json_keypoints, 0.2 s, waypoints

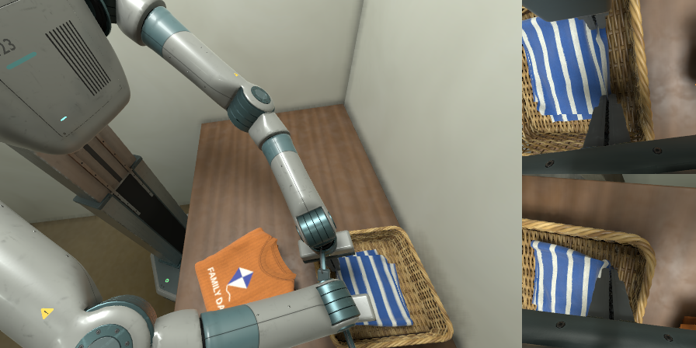R 760 -157 34, 23 12 -96, -89 -37 -26, 2. L 711 -40 33, 27 4 -96, -89 -37 -26, 3. Base. Camera 657 -276 764, -29 54 -79, 94 33 -12
{"right": {"points": [731.9, -172.3, 149.9, 769.5, -153.4, 37.0, 749.9, -161.5, 31.3]}, "left": {"points": [678.7, -44.9, 148.8, 701.0, -44.6, 30.4, 721.1, -36.2, 36.3]}, "base": [0.0, 0.0, 0.000]}

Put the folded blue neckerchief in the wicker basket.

{"right": {"points": [731.3, -172.8, 148.4, 768.1, -154.4, 35.2, 750.2, -161.8, 30.0]}, "left": {"points": [678.3, -46.1, 147.7, 701.2, -45.2, 29.5, 719.0, -37.8, 34.7]}, "base": [0.1, 0.1, -0.001]}
